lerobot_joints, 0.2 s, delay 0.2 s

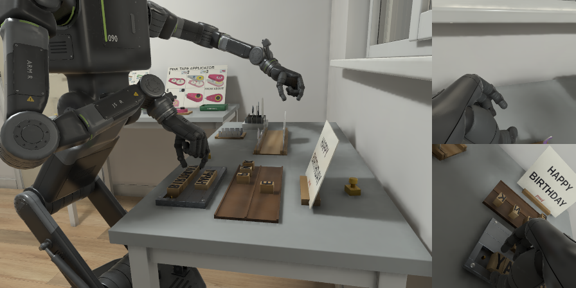R joints 18 26 -68 126 -7 -88 60, 292 -31 37, 1 -1 -100, 98 19 0, 20, tips 15 22 124, 15 71 125, 6 43 69, -10 41 60, -22 40 55. L joints 57 81 -77 102 89 -19 44, 483 351 172, 16 -62 -77, -97 -25 0, 19, tips 15 -23 124, 15 -70 125, 6 -44 75, -10 -40 66, -21 -39 60. Torso joints 312. Base. Camera 674 -733 292, -39 88 -25, 92 40 -4
{"right_j1.pos": 17.7, "right_j2.pos": 26.1, "right_j3.pos": -67.5, "right_j4.pos": 126.1, "right_j5.pos": -7.3, "right_j6.pos": -88.4, "right_j7.pos": 59.8, "right_grip.pos": 21, "right_thumb_x.pos": 14.9, "right_thumb_y.pos": 22.1, "right_thumb_z.pos": 124.2, "right_index_x.pos": 15.1, "right_index_y.pos": 70.9, "right_index_z.pos": 125.3, "right_middle_x.pos": 6.4, "right_middle_y.pos": 43.1, "right_middle_z.pos": 69.5, "right_ring_x.pos": -9.9, "right_ring_y.pos": 41.4, "right_ring_z.pos": 59.6, "right_little_x.pos": -21.6, "right_little_y.pos": 39.7, "right_little_z.pos": 54.8, "left_j1.pos": 56.8, "left_j2.pos": 81.1, "left_j3.pos": -76.6, "left_j4.pos": 102.3, "left_j5.pos": 88.5, "left_j6.pos": -19.0, "left_j7.pos": 44.2, "left_grip.pos": 20, "left_thumb_x.pos": 15.2, "left_thumb_y.pos": -23.0, "left_thumb_z.pos": 124.1, "left_index_x.pos": 15.3, "left_index_y.pos": -70.4, "left_index_z.pos": 125.3, "left_middle_x.pos": 6.3, "left_middle_y.pos": -43.5, "left_middle_z.pos": 74.7, "left_ring_x.pos": -9.6, "left_ring_y.pos": -39.8, "left_ring_z.pos": 66.2, "left_little_x.pos": -21.2, "left_little_y.pos": -38.9, "left_little_z.pos": 59.9, "t1.pos": 312.5, "forward.pos": 0.0, "left.pos": 0.0, "turn_left.pos": 0.0}

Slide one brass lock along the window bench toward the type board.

{"right_j1.pos": 25.8, "right_j2.pos": 24.8, "right_j3.pos": -66.7, "right_j4.pos": 130.0, "right_j5.pos": 5.4, "right_j6.pos": -89.7, "right_j7.pos": 49.6, "right_grip.pos": 19, "right_thumb_x.pos": 15.4, "right_thumb_y.pos": 22.9, "right_thumb_z.pos": 124.1, "right_index_x.pos": 15.1, "right_index_y.pos": 69.9, "right_index_z.pos": 125.3, "right_middle_x.pos": 6.4, "right_middle_y.pos": 43.3, "right_middle_z.pos": 73.0, "right_ring_x.pos": -9.8, "right_ring_y.pos": 39.8, "right_ring_z.pos": 65.9, "right_little_x.pos": -21.6, "right_little_y.pos": 39.7, "right_little_z.pos": 56.8, "left_j1.pos": 56.7, "left_j2.pos": 81.1, "left_j3.pos": -76.6, "left_j4.pos": 102.2, "left_j5.pos": 88.5, "left_j6.pos": -18.9, "left_j7.pos": 44.2, "left_grip.pos": 20, "left_thumb_x.pos": 15.3, "left_thumb_y.pos": -22.8, "left_thumb_z.pos": 124.9, "left_index_x.pos": 14.9, "left_index_y.pos": -69.9, "left_index_z.pos": 125.4, "left_middle_x.pos": 5.7, "left_middle_y.pos": -43.6, "left_middle_z.pos": 73.9, "left_ring_x.pos": -9.7, "left_ring_y.pos": -39.8, "left_ring_z.pos": 66.2, "left_little_x.pos": -20.6, "left_little_y.pos": -38.9, "left_little_z.pos": 59.3, "t1.pos": 313.3, "forward.pos": 0.2, "left.pos": 0.0, "turn_left.pos": 0.0}
